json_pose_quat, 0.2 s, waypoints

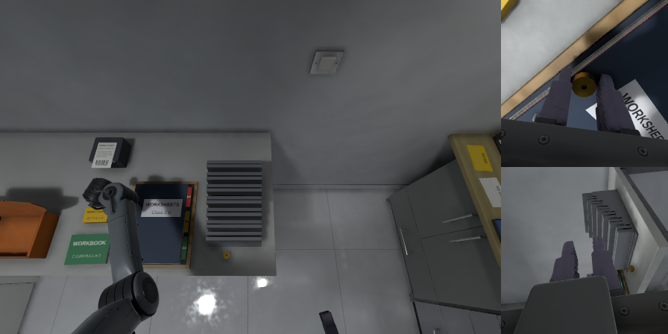R 108 -211 151, 97 25 -3, 0 -10 -99, 20. L 439 448 42, 0 0 -100, 64 -77 0, 30. Base. Head 0 66. Camera 220 0 922, 41 0 -91, 0 -100 0
{"right": {"position": [0.108, -0.211, 0.151], "rotation": [0.530, -0.589, 0.409, -0.453], "gripper": 0.020}, "left": {"position": [0.439, 0.448, 0.042], "rotation": [0.001, -0.940, -0.341, 0.001], "gripper": 0.030}, "base": [0.000, 0.000, 0.000], "head": [0.001, 1.148]}

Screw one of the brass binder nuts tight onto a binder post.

{"right": {"rotation": [0.531, -0.587, 0.409, -0.454]}, "left": {"rotation": [0.001, -0.941, -0.340, -0.002], "gripper": 0.000}}
